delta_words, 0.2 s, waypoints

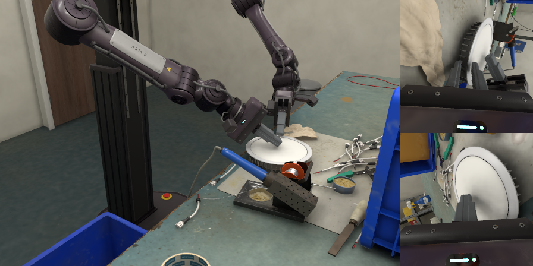R 194 415 862, 82 57 -5, -57 82 4, 0. L 223 437 950, -21 47 -85, -11 -88 -46, 19. Camera 471, 0 41 91, 100 1 0

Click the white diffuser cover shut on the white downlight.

R left 31 up 32 away 2 tipaway 0 open 40 L left 1 up 3 away 2 tipaway 0
